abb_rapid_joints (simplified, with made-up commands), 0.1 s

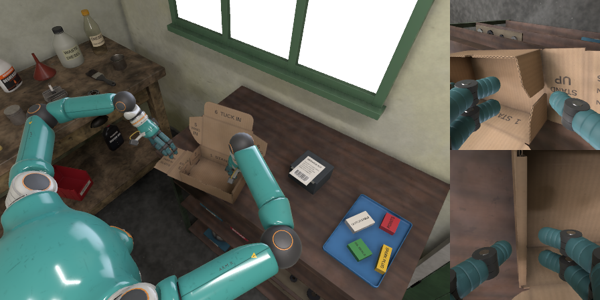R joints 106 53 -67 90 86 -81 -43, 594 -89 903, 19 15 -97, -26 96 10, 23, tips 0 -21 145, 12 20 147, -12 20 146. L joints 79 83 -42 115 110 -66 -38, 482 165 947, 12 -56 -82, 1 82 -57, 44, tips 0 31 145, 12 -30 147, -12 -30 147. Torso joints 395. Base. Camera 116 -459 1735, 48 45 -75, 65 -76 -4
T_ROB_R: MoveAbsJ [106.2,53.2,-67.1,90.2,85.9,-81.4,-43.4], v10, fine, tool0;
T_ROB_R: g_MoveTo 23.4;
T_ROB_R: Set_thumb [0.0,-20.7,145.2];
T_ROB_R: Set_index [11.5,20.1,147.0];
T_ROB_R: Set_middle [-11.5,19.7,146.4];
T_ROB_L: MoveAbsJ [79.5,82.8,-41.6,115.5,109.7,-66.1,-38.0], v10, fine, tool0;
T_ROB_L: g_MoveTo 44.1;
T_ROB_L: Set_thumb [0.0,31.1,145.2];
T_ROB_L: Set_index [11.5,-30.1,146.7];
T_ROB_L: Set_middle [-11.5,-30.1,146.8];
Set_torso [395.1];
Set_base [0.0,0.0,0.0];

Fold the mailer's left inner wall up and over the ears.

T_ROB_R: MoveAbsJ [110.6,46.2,-67.3,80.9,90.9,-88.8,-44.8], v400, fine, tool0;
T_ROB_R: g_MoveTo 19.2;
T_ROB_R: Set_thumb [0.0,-18.8,145.0];
T_ROB_R: Set_index [11.5,17.4,146.0];
T_ROB_R: Set_middle [-11.5,17.7,146.2];
T_ROB_L: MoveAbsJ [67.0,89.8,-37.2,118.6,116.7,-54.6,-45.6], v500, fine, tool0;
T_ROB_L: g_MoveTo 44.3;
T_ROB_L: Set_thumb [0.0,30.4,145.2];
T_ROB_L: Set_index [11.5,-29.4,147.0];
T_ROB_L: Set_middle [-11.5,-31.0,146.8];
Set_base [0.1,-0.2,0.0];
